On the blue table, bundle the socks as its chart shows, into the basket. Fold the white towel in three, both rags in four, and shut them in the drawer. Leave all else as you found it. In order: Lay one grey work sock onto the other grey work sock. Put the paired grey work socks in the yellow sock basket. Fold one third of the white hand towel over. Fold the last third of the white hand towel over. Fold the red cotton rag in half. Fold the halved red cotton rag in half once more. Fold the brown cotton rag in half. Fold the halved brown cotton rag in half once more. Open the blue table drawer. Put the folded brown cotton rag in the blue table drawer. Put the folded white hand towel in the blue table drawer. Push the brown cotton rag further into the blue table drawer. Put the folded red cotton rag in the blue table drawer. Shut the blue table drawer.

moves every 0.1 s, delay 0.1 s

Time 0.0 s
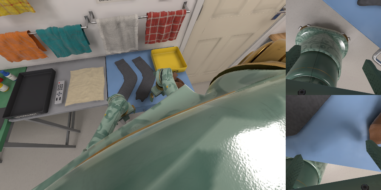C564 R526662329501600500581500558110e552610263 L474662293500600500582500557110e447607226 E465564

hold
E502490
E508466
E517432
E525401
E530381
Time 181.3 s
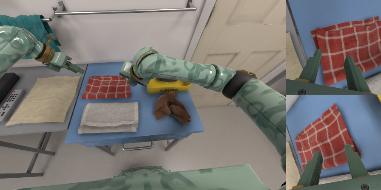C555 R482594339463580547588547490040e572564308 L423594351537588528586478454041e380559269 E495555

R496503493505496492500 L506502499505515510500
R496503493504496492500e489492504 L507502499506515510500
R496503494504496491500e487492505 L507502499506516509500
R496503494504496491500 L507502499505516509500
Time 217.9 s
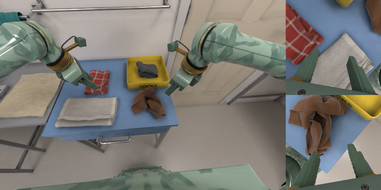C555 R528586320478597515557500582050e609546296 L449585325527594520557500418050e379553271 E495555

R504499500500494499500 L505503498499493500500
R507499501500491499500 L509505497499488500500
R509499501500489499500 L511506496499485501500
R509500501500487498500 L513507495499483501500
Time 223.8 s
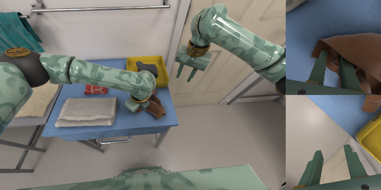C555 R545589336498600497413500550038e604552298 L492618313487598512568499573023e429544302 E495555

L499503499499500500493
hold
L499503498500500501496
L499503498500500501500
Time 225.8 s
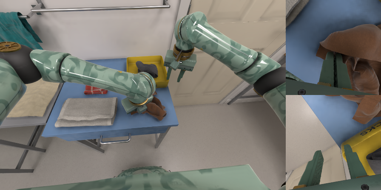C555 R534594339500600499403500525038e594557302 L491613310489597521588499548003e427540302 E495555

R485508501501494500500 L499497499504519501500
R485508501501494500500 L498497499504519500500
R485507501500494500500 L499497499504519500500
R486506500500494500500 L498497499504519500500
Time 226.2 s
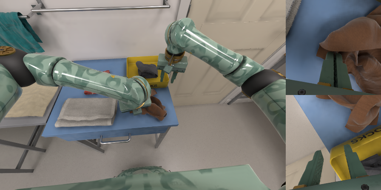C555 R528598340500600500401500515038e588561304 L490611309496596528598498522003e423542301 E495555

R488507500500494500500 L499498499504519500500
R488507500500493500500 L499498499504519500500
R489506500500493500500 L498498499504519501500
R489505500501494500500 L498498499504519500500
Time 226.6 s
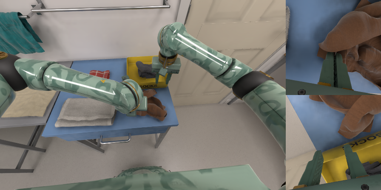C555 R522601340500600499400500506038e583563305 L490610309505594534600497494003e418545299 E495555

R491505500501494500500 L498498499504519500500
R492504500500494500500 L498499499504519500500
R494504500500494500500e492508498 L498499500504518500500
R495503500500495500500 L498499500504517500500
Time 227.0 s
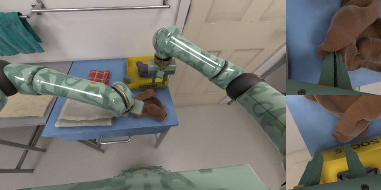C555 R519603340500600500400500497038e579566305 L489610309514592536594498467003e411547297 E495555

R497502499500496500500 L498499499503514500500
R499501499500497500500 L499499499502510500500
L500499499501505500500
hold
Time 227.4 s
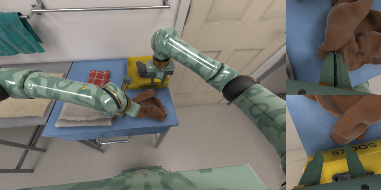C555 R518604340500600500400500491038e577568305 L489610309521591536587500451003e406548294 E495555

L500500500
hold
hold
R500502498
R500504497
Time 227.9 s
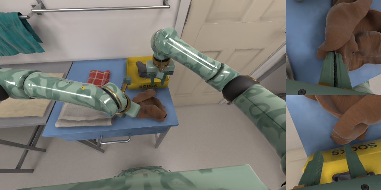C555 R518604340500600500400500491038e577568305 L489610309521591536587500450003e406548294 E495555

R499507496
R499509495
R499511495
R500512497
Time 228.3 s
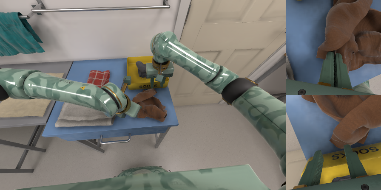C555 R517607339500600500400500491038e577570303 L489610309521591536587500450003e406548294 E495555

R500513498
R500513499
R500513500
R500513500
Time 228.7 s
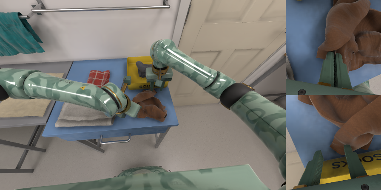C555 R517612338500600500400500492038e577574301 L489610309521591536587500450003e406548294 E495555

R500512499
R500511499
R500509500
R500507500e498509495
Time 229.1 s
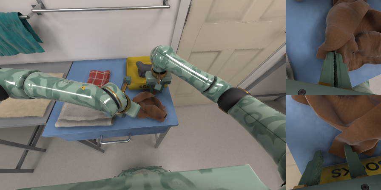C555 R517618338500600500400500491038e576578299 L489610309521591536587500450003e406548294 E495555

Re498507496
hold
hold
hold
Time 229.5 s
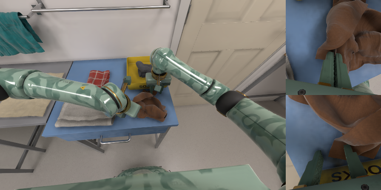C555 R517619338500600500400500491038e575579298 L489610309521591537587500450003e406548294 E495555

R500501499500500500494
hold
hold
hold
R501500500500500500493
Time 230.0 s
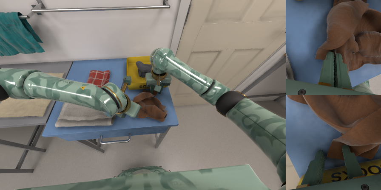C555 R517619338500600500400500491032e575579298 L489610309521591536587500450003e406548294 E495555

hold
hold
hold
R500501499500500500492
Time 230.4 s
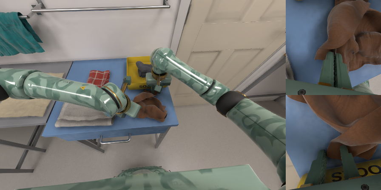C555 R517619338500600500400500491025e576580298 L489610309521591536587500450003e406548294 E495555

hold
hold
hold
R500500500500500499494
hold
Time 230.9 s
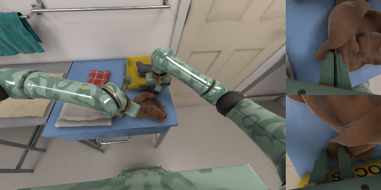C555 R517619338499600500400499491011e576579298 L489610309521591537587500450003e406548294 E495555

hold
hold
R500501499500500500496
hold
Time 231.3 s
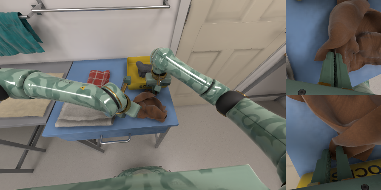C555 R517619338500600500400500491011e575579298 L489610309521591536587500450003e406548294 E495555

R500501499500500500503
hold
R500501500500500500495
hold
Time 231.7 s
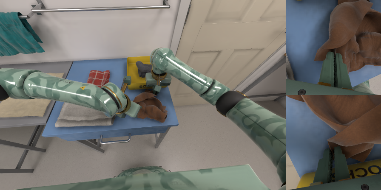C555 R517619338500600500400500491006e575579298 L489610309521591537587500450003e406548294 E495555

hold
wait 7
R501498499
R501494498499501500500
R501490497498503500500
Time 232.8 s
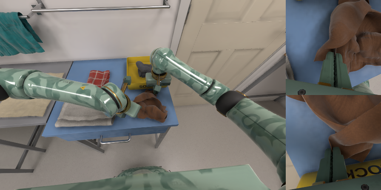C555 R518619338500600500400500491002e576579298 L489610309521591536587500450003e406548294 E495555

R501486496498503500500
R502485496498504500500
R502483496498504500500
R501483496497504500500
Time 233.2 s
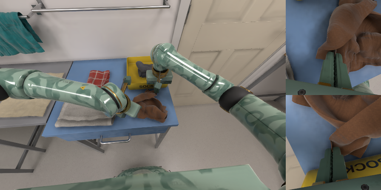C555 R518614337500600497400500496002e577575300 L489610309521591536587500450003e406548294 E495555

R501483496497504500500
R502484496497504500500
R502486496497503500500
R501489497498503500500
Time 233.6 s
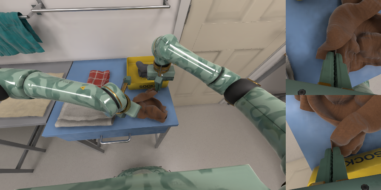C555 R519607335500600494400500502002e579569303 L489610309521591536587500450003e406548294 E495555

R500491498499502500500
R500495499499501500500
hold
hold
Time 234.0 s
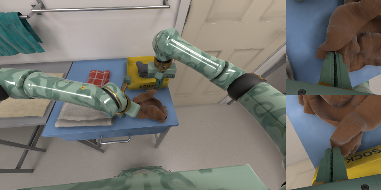C555 R519604334499600492400500505002e580565305 L489610309521591536587500450003e406548294 E495555

R501495499499503500500 L499494500501503500500
R502490498498506501500 L498488501501506500500
R503485497496509501500 L498481503501508500500
R503482496495511501500 L497477504500510499500
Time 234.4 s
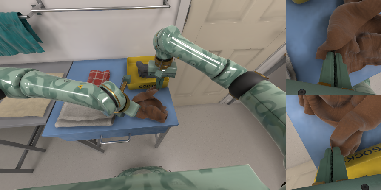C555 R519602334499599490400500509002e581564305 L488607309523590536585500447003e405547294 E495555

R503479496494513501500 L497474505501512499500
R504477496493514502500 L496473505501513499500
R504477495493514502500 L497472504501513499500
R504477495493514502500 L497472504501513499500
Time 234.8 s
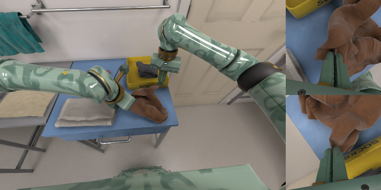C555 R521593333494598482404499527002e584556307 L487597312529590533575500434003e399541292 E495555

R503477495494514503500e508487500 L496473504501512499500
R503478496494514503500 L496474504501511499500
R503479496494514504500 L497475504501510499500
R503479496493514505500 L497476504501509498500
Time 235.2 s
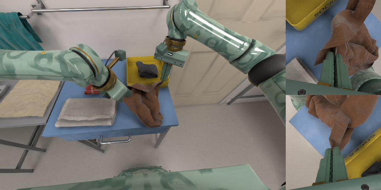C555 R522583331485596475412499548002e590549307 L485585314537589528561500421003e393534288 E495555

R503479495494513506500 L496477504501509498500
R502479495494513506500 L496477504501509498500
R502479495494514506500 L496477504501509499500
R503479496494514505500 L496477503501509499500
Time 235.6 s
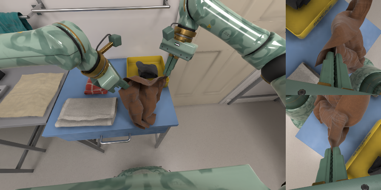C555 R523576330474592471422497563002e594546305 L484577315542587525552499414003e390531286 E495555

R503478496494513505500 L497477503501509498500
R502478496494513506500 L497477503501509498500
R502478496494514506500 L497476502501509498500
R502477495494514506500 L498475502501509498500
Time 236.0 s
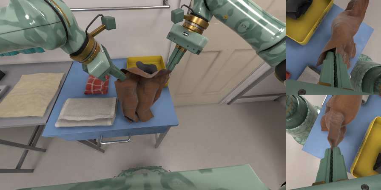C555 R524566328459586471438498579002e601543302 L482566317547586519539500408003e388528283 E495555

R502475495495513505500 L498474502501509498500
R502475496496512505500 L498474501501508499500
R502474496497512505500 L498473501501507499500
R502473496498512505500 L499472501501506499500
